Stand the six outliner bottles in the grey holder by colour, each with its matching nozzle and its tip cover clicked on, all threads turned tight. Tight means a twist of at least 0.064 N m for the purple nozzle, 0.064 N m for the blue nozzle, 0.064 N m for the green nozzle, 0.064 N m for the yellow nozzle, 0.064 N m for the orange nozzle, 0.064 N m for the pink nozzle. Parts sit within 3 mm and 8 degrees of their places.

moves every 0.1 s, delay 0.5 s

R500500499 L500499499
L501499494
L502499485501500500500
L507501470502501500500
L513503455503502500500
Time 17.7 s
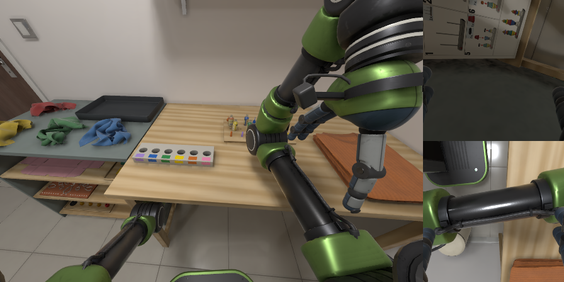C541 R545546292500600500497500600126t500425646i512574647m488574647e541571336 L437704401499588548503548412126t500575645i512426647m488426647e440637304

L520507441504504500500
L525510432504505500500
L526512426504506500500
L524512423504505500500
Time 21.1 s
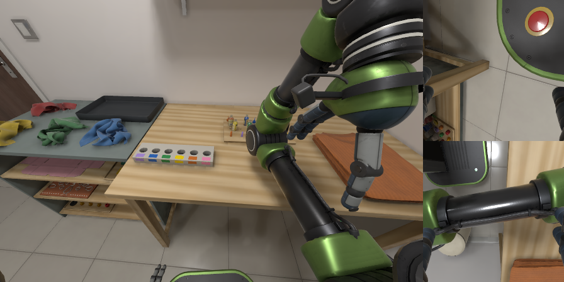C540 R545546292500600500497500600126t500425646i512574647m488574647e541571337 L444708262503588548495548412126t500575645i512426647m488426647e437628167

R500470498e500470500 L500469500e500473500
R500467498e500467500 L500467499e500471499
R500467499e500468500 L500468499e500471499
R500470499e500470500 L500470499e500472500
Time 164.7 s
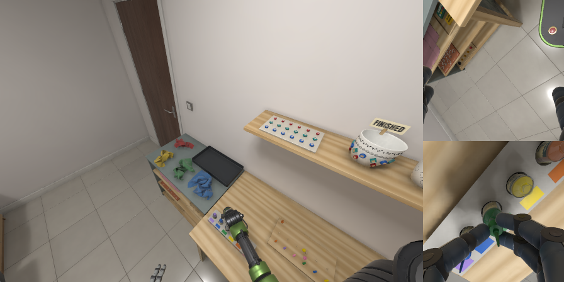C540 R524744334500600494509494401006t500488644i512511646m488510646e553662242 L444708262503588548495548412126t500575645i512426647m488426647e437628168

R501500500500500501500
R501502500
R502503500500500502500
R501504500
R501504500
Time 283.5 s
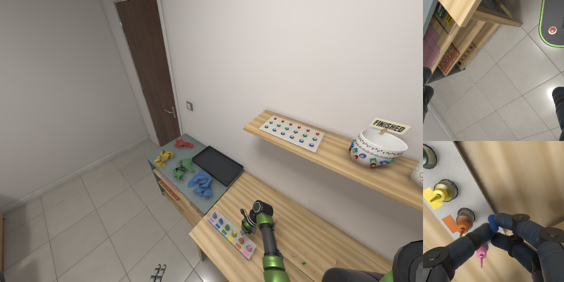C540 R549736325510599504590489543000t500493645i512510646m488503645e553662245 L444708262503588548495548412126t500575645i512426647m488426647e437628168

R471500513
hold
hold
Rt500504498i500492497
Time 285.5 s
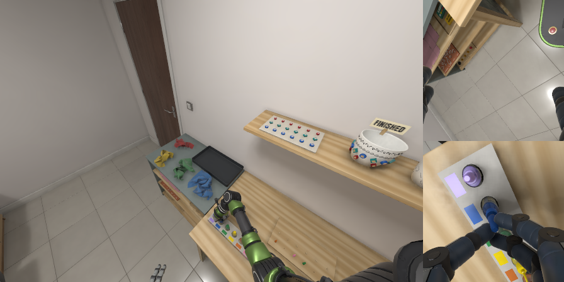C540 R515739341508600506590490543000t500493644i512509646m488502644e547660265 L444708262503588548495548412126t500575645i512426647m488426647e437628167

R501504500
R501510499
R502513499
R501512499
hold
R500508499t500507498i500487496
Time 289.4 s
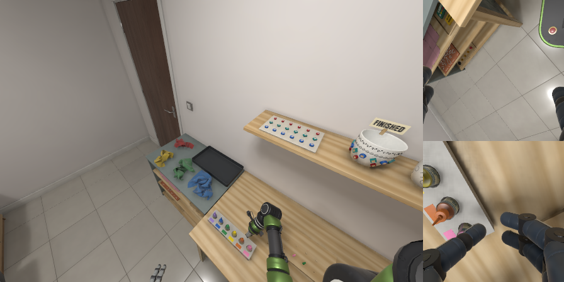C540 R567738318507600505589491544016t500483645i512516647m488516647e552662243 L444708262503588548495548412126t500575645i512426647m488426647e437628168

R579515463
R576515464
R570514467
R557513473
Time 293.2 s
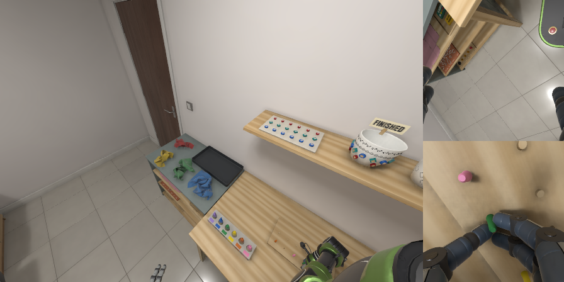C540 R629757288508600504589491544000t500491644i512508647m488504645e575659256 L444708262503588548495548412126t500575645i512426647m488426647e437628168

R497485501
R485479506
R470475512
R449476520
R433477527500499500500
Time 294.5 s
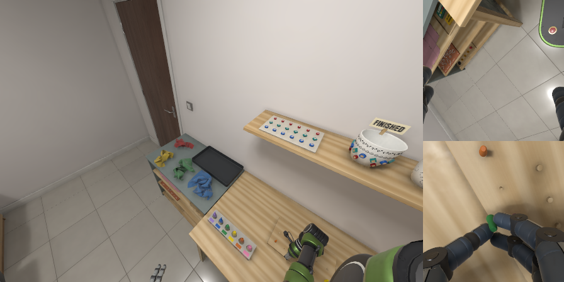C540 R604745299509599504589490545000t500491644i512508647m488503644e556662247 L444708262503588548495548412126t500575645i512426647m488426647e437628168

R412486535
R413486535501499502500
R416487534
R421489532
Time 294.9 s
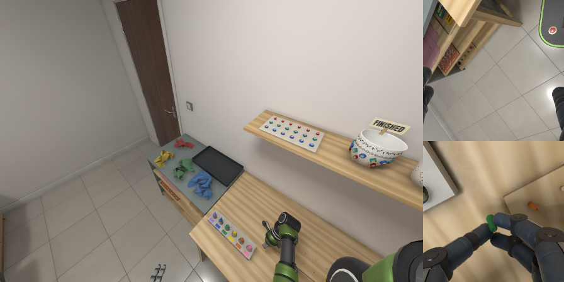C540 R574740312510599504589489545000t500491644i512508647m488503644e552662241 L444708262503588548495548412126t500575645i512426647m488426647e437628168

R434493526
R450496519
R469498511500500501500
R484499506
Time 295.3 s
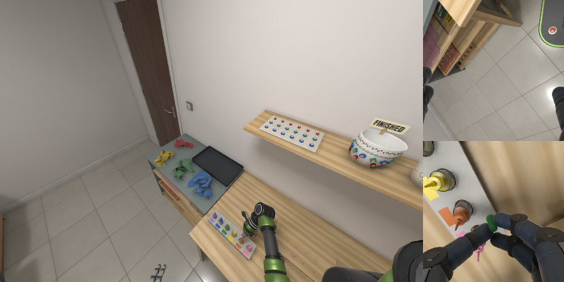C540 R547735323510599504588489546000t500491644i512508647m488503644e553662246 L444708262503588548495548412126t500575645i512426647m488426647e437628168

hold
hold
hold
hold
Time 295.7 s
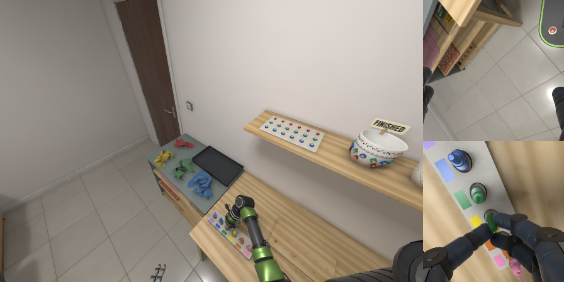C540 R529733331509599504588490546000t500491644i512508647m488503644e552662252 L444708262503588548495548412126t500575645i512426647m488426647e437628167

hold
Rt500504499i500491496
R501500500
hold
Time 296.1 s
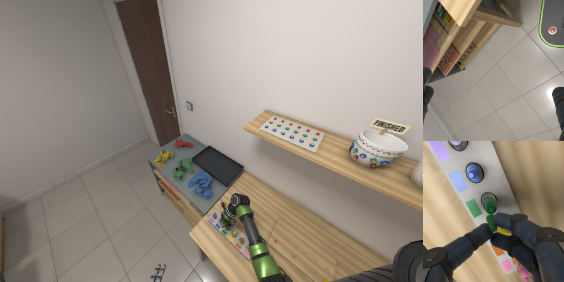C540 R525733332509600504588490546000t500491644i512508647m488503644e551662254 L444708262503588548495548412126t500575645i512426647m488426647e437628167

hold
R502501500501500500500t500508496i500489495m500497499
R502502500502500499500t500509496i500488495
R502503500m500496499
R501504500502500499500m500497499
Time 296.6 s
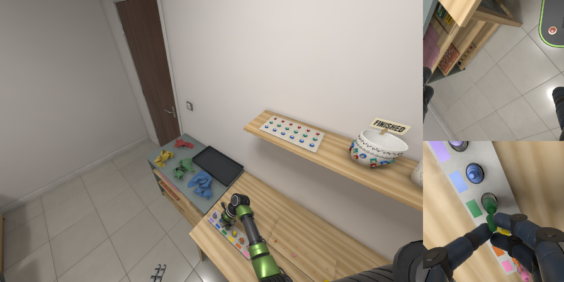C540 R525733332509600504588490546000t500491645i512508647m488503644e551662254 L444708262503588548495548412126t500575645i512426647m488426647e437628167

R501507500502500499500
R501510499i500487495
R500512499
R500512499
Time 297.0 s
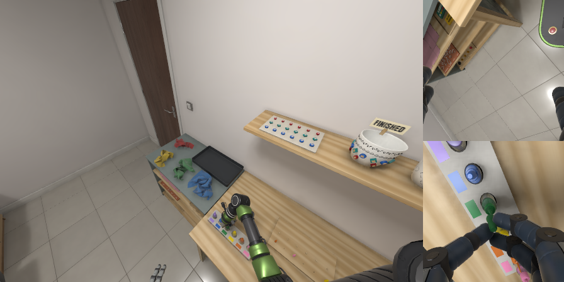C540 R525734332509599505588490546000t500492644i512508647m488502644e551662254 L444708262503588548495548412126t500575645i512426647m488426647e437628167

R500510500
R500507500
R500504500
hold
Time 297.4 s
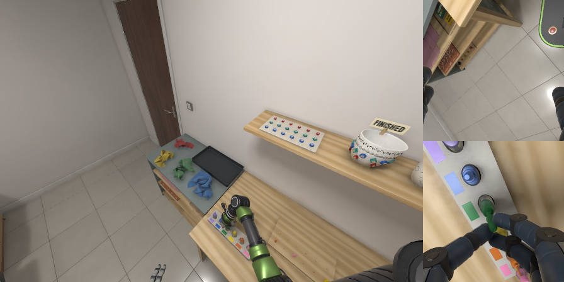C540 R526736333510599507588488546000t500492644i512508647m488501644e551662253 L444708262503588548495548412126t500575645i512426647m488426647e437628167

hold
hold
R500508499
R499514498
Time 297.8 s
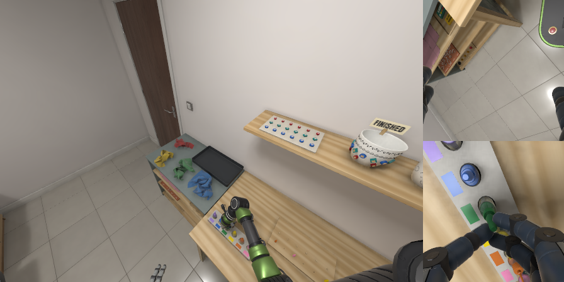C540 R526739333510599507588488546000t500492644i512508647m488501644e551662254 L444708262503588548495548412126t500575645i512426647m488426647e437628167

R500515499
hold
hold
R501505500
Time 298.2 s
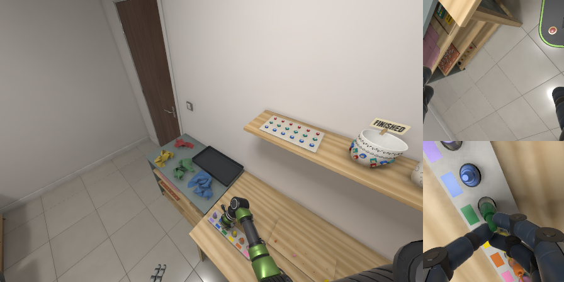C540 R526740333510599508588488546000t500492644i512508647m488501644e551662254 L444708262503588548495548412126t500575645i512426647m488426647e437628167

Rt500506498i500486493
hold
hold
R501506499
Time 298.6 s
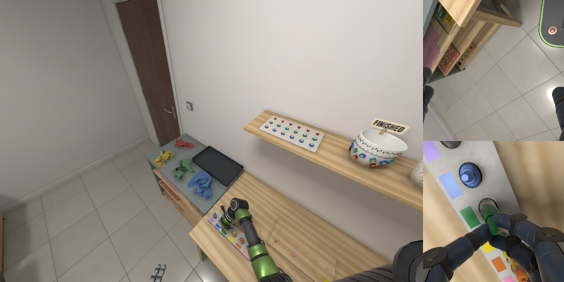C540 R525743333510599508588487546000t500492644i512508647m488501644e551662255 L444708262503588548495548413126t500575645i512426647m488426647e437628168

R501507499
hold
hold
hold
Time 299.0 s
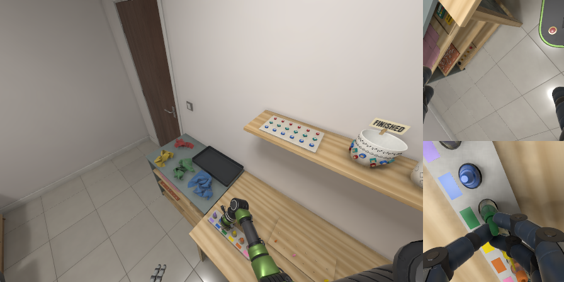C540 R525743333510599508588487546000t500493644i512508647m488501644e551662255 L444708262503588548495548413126t500575645i512426647m488426647e437628168

R502506500t500502499i500492497m500499499
R502504500t500499500i500499500m500499500
R502503499t500498500i500501500m500501500
R501502499t500497501i500503500m500503500
R501501499t500496501i500504500m500504500
R502497499t500492502i500506500m500510501
R506487498499500500500t500489502i500505499m500510502
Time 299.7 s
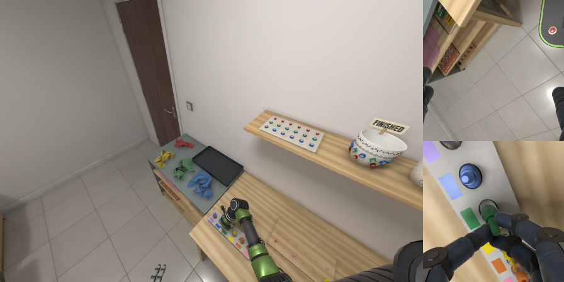C540 R525743333510599508588487546000t500493643i512509647m488501644e551662256 L444708262503588548495548413126t500575645i512426647m488426647e437628168

R512475494t500493502i500503499m500509502
R531470485499501501500t500498501i500500499
R551472475499502501500m500503501
R569482465498502501500
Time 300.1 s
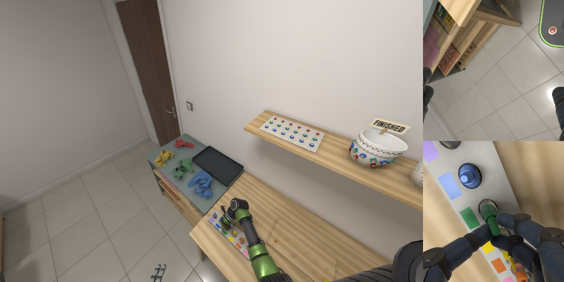C540 R525743333510599508588488546002t500490643i512513647m488505644e551662255 L444708262503588548495548412126t500575645i512426647m488426647e437628168

R579493460498503500500
R583503458498503500500m500501500
R585509457498504500500
R585512457498504500500
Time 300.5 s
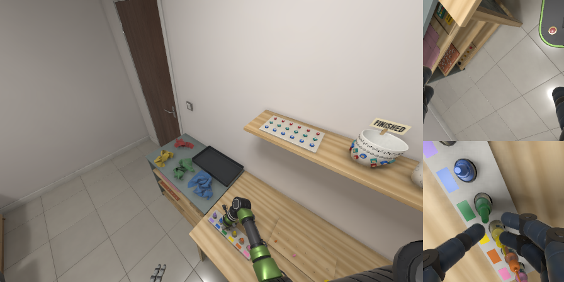C540 R529737331510599507588488546016t500482645i512517646m488514646e552662252 L444708262503588548495548412126t500575645i512426647m488426647e437628167

R585513457499504499500
R585514456499505499500
R585514456
R585514456499505499500
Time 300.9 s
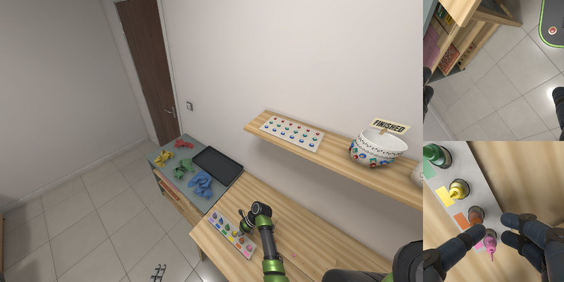C540 R552733320508600505590490543016t500483645i512516646m488515647e552662241 L444708262503588548495548412126t500575645i512426647m488426647e437628168

R586514457499504498500
R586514457499505498500
R586514457499504498500
R586514456499504499500
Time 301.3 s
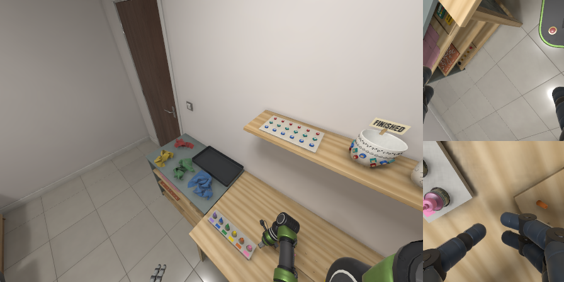C540 R578737307508600504591491539016t500483645i512516646m488516646e549662238 L444708262503588548495548412126t500575645i512426647m488426647e437628168

R585514456499504499500
R583514458
R577514461499503499500
R564513467
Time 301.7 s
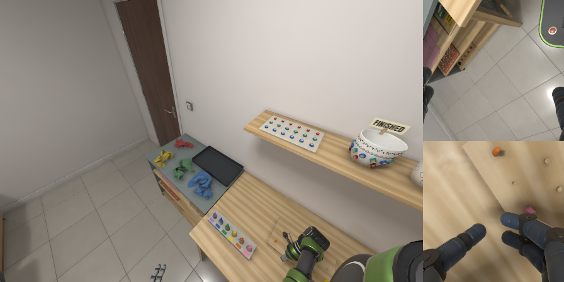C540 R608742292508600504594491534016t500483645i512516646m488516646e556662246 L444708262503588548495548412126t500575645i512426647m488426647e437628168

R547511475
R528507484
hold
R505500497
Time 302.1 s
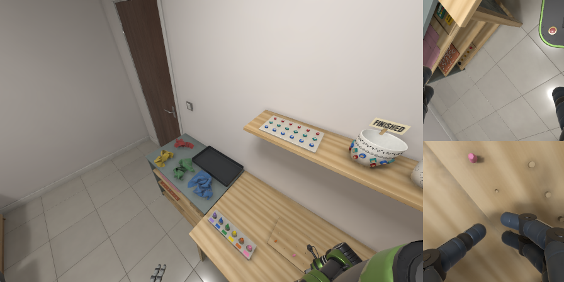C540 R634747278508600504595491530016t500483645i512516646m488516646e574660252 L444708262503588548495548412126t500575645i512426647m488426647e437628168

hold
R500499500
hold
hold
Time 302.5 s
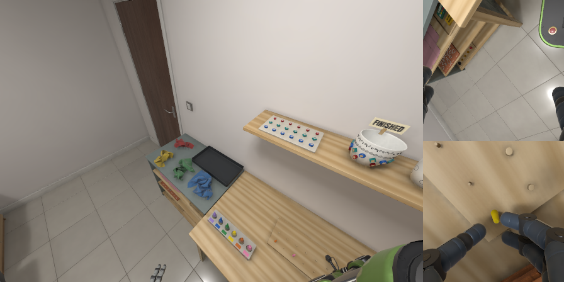C540 R649751271509600503595491529016t500483645i512516646m488516646e586656253 L444708262503588548495548412126t500575645i512426647m488426647e436628168

hold
hold
hold
hold
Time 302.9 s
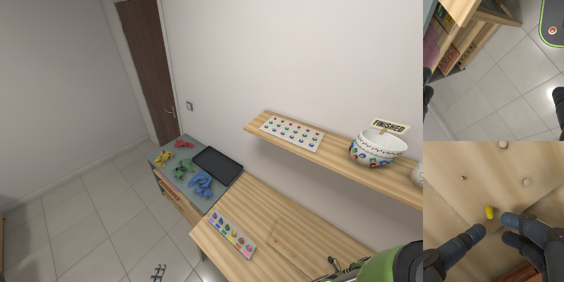C540 R650751270509600503595491529016t500483645i512516646m488516646e587655253 L444708262503588548495548412126t500575645i512426647m488426647e436628168

R498506501
R497512501
R497515502
R498514501
R499512501
R498510500
hold
R499503500
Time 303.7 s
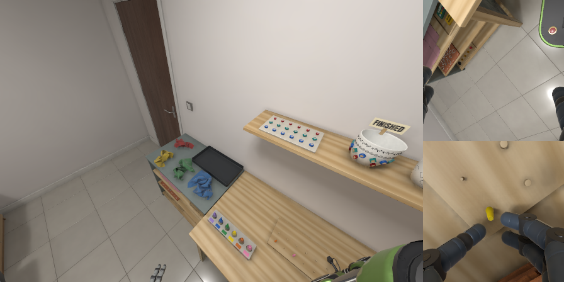C540 R650752270509600503595491529016t500483645i512516646m488516646e588655254 L444708262503588548495548412126t500575645i512426647m488426647e437628168

hold
hold
hold
hold
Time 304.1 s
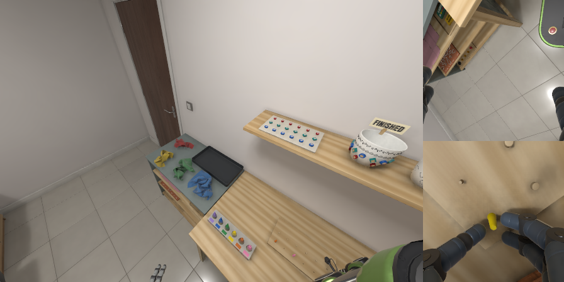C540 R649757270509600503595491529016t500483645i512516646m488516646e590654254 L444708262503588548495548412126t500575645i512426647m488426647e437628168

R499499499
hold
hold
hold
hold
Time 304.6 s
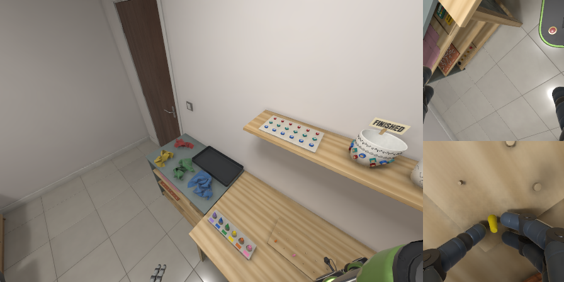C540 R649758270509600503595491529016t500483645i512516646m488516646e591653255 L444708262503588548495548412126t500575645i512426647m488426647e437628168

hold
Rt500505500i500496500m500495500
hold
Rt500505500i500496500
Rt500505500i500496500m500495500
Rt500505500i500496500m500495500
Rt500505500i500496500m500495500
Rt500501500i500499500m500498500
Rt500503499i500497499m500499499
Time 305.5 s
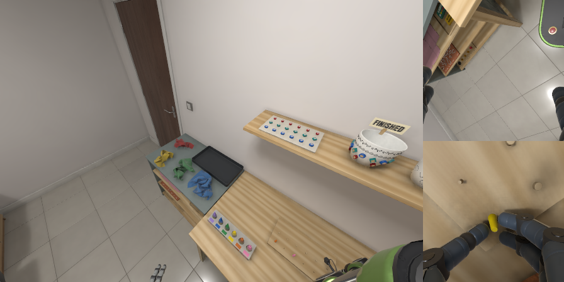C540 R649757270509600503595491529008t500487645i512513646m488512647e591654254 L444708262503588548495548412126t500575645i512426647m488426647e437628168

Rt500506497i500494497m500497498
hold
Rt500507497i500493497m500496499
hold
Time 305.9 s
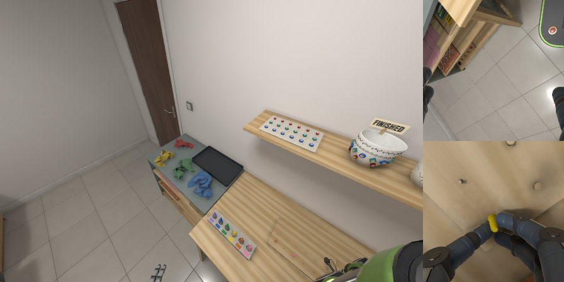C540 R649757270509600503595491529000t500492646i512511647m488507647e591654254 L444708262503588548495548412126t500575645i512426647m488426647e437628168

Ri500492497
Rt500505498
R499495500
R499488500
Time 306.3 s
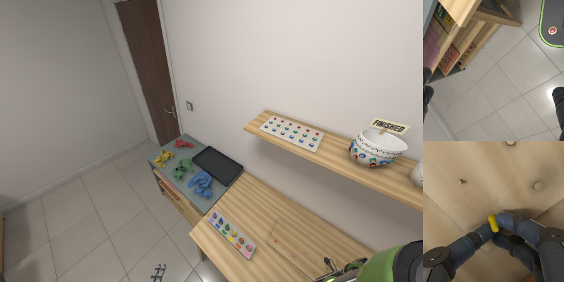C540 R649757270509600503595491529000t500493645i512511647m488504645e591654254 L444708262503588548495548412126t500575645i512426647m488426647e437628168

R490483504
R475482511
R455483520
R437483528
R425483533
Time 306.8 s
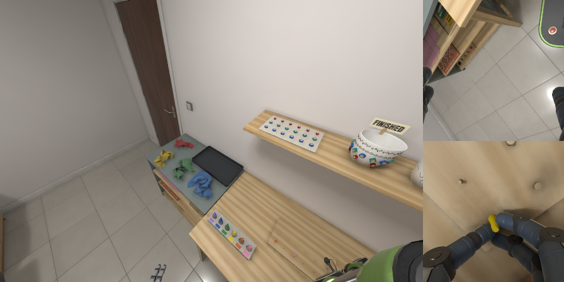C540 R649757270509600503595491529000t500493645i512511647m488503645e590654254 L444708262503588548495548412126t500575645i512426647m488426647e436628168

R419484536
R417484536
R417485536
R416485536
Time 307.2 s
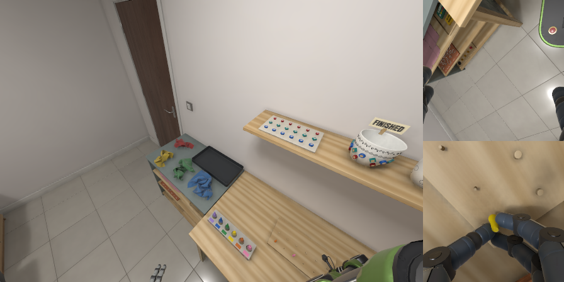C540 R643752273509600503595491529000t500493645i512511647m488503645e581658253 L444708262503588548495548412126t500575645i512426647m488426647e436628168

R416485537501499501500
R416485537
R416485537
R416485536
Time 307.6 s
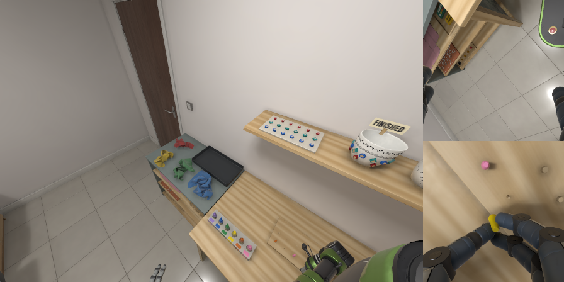C540 R620747284510599502595490529000t500493645i512511647m488503645e561662248 L444708262503588548495548412126t500575645i512426647m488426647e437628168

R416486537
R416486537
R416486537
R418486536
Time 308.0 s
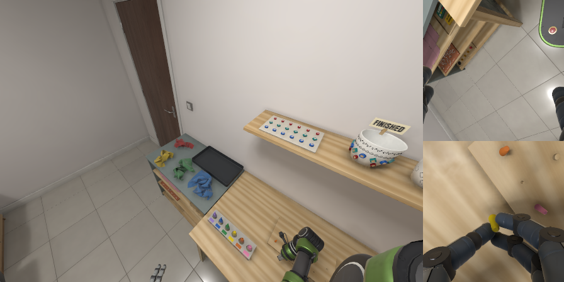C540 R591742298510599502595490530000t500493645i512511646m488503645e548662237 L444708262503588548495548412126t500575645i512426647m488426647e437628168

R421488534
R430491530
R444495524
R461497517
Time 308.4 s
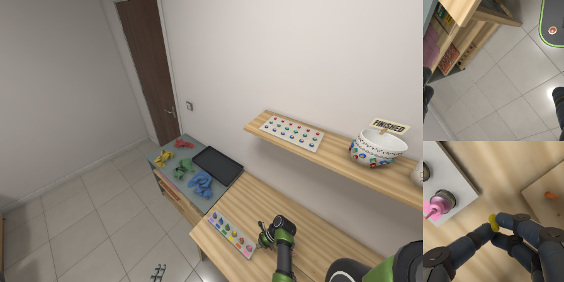C540 R569738308511599502595489530000t500493645i512511646m488503645e549662234 L444708262503588548495548412126t500575645i512426647m488426647e437628168

hold
R490500504500499501500
R497500501
hold
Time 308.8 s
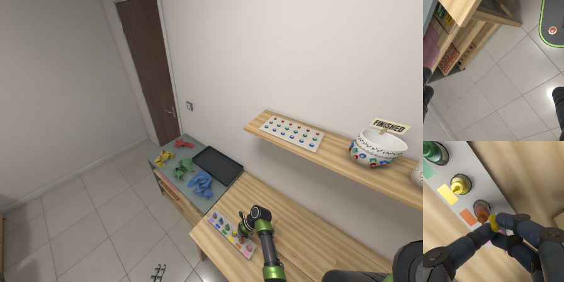C540 R542734320511599502595489530000t500493645i512511646m488503645e553662240 L444708262503588548495548412126t500575645i512426647m488426647e437628168

hold
R500502500502500501500t500506497i500490496m500497498
R501505500t500509496i500488496m500495498
R501509500502500501500i500488495
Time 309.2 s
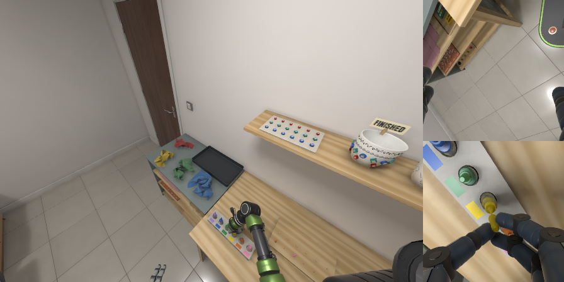C540 R535733323510600502595490531000t500493645i512511647m488503645e553662242 L444708262503588548495548412126t500575645i512426647m488426647e437628167

R501512500m500496498
R500513500501500500500t500509496
R500513500m500496498
R500510500
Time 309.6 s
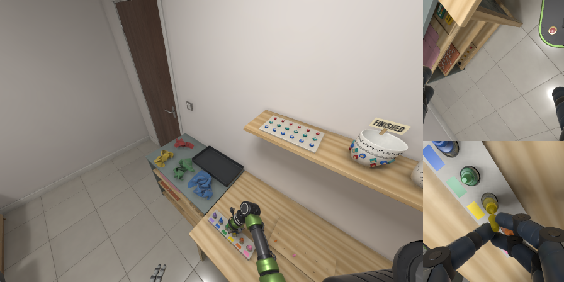C540 R534733323509600503595490531000t500493645i512510646m488503645e553662242 L444708262503588548495548412126t500575645i512426647m488426647e437628168

R500507500
R500504500
hold
hold
